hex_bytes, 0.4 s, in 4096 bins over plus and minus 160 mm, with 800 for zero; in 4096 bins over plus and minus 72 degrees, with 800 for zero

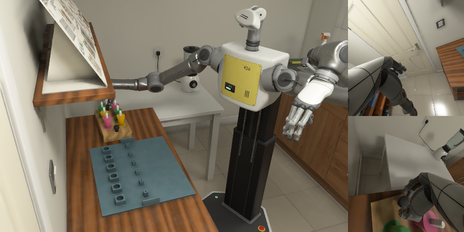R -426 950 1810, -10 97 -22, 39 24 89, 40, tips 14 23 134, 26 79 135, 7 78 135, -11 44 65. L 385 474 786, 0 100 0, 73 0 68, 104, tips 9 10 133, 25 -112 135, 7 -113 135, -11 -113 131. Base. Camera 1901, 1 49 87, 100 -2 0

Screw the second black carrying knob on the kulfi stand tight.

7F974F5387F97FF7DD72D7F07817FF80287B80A80189280B8017F3823800800800800800800000800800800800800800800800800800800800800800800
